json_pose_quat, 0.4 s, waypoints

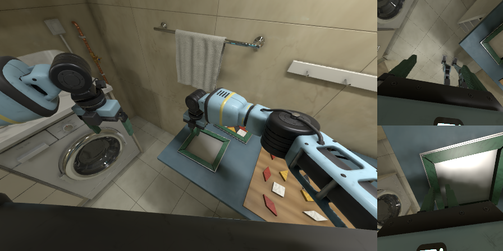R 584 -1 837, 1 0 -100, -46 -89 0, 26. L 432 287 1010, 0 0 -100, 0 -100 0, 110. Base. Camera 170 6 1355, 66 4 -75, 7 -100 0
{"right": {"position": [0.584, -0.001, 0.837], "rotation": [0.000, -0.971, 0.237, -0.007], "gripper": 0.026}, "left": {"position": [0.432, 0.287, 1.010], "rotation": [0.001, 1.000, 0.000, 0.000], "gripper": 0.110}, "base": [0.000, 0.000, 0.000]}

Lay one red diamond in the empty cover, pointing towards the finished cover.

{"right": {"position": [0.554, -0.152, 0.846], "rotation": [-0.001, -0.987, 0.162, -0.002]}, "left": {"position": [0.432, 0.286, 1.011]}}
